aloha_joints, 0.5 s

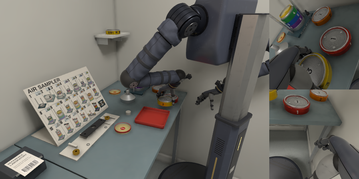R joints -57 25 -6 115 25 -18 15, 150 -201 -13, -7 37 -93, 100 -3 -8, 96, tips 15 -12 123, 21 106 124, 4 106 125, -13 107 122, -28 104 102. L joints 33 29 -102 121 -8 -88 94, 275 37 53, -4 0 -100, -99 13 4, 96, tips 16 5 124, 21 -108 122, 4 -111 122, -13 -109 121, -28 -104 102. Torso joints 844. Camera -404 827 572, 73 -56 -40, -61 -79 -1
[0.572, 0.513, -1.788, 2.109, -0.146, -1.531, 1.649, 1.00, 0.016, 0.005, 0.124, 0.021, -0.108, 0.122, 0.004, -0.111, 0.122, -0.013, -0.109, 0.121, -0.028, -0.104, 0.102, -0.999, 0.432, -0.112, 2.006, 0.442, -0.316, 0.263, 1.00, 0.015, -0.012, 0.123, 0.021, 0.106, 0.124, 0.004, 0.106, 0.125, -0.013, 0.107, 0.122, -0.028, 0.104, 0.102, 0.844]

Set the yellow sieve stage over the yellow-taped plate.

[0.763, 0.488, -1.564, 2.174, 0.173, -1.635, 1.514, 0.88, 0.015, -0.024, 0.124, 0.020, -0.093, 0.126, 0.005, -0.103, 0.123, -0.012, -0.105, 0.122, -0.028, -0.104, 0.103, -0.999, 0.432, -0.113, 2.004, 0.442, -0.314, 0.262, 1.00, 0.015, -0.012, 0.123, 0.021, 0.106, 0.124, 0.004, 0.106, 0.125, -0.013, 0.107, 0.122, -0.028, 0.104, 0.102, 0.845]
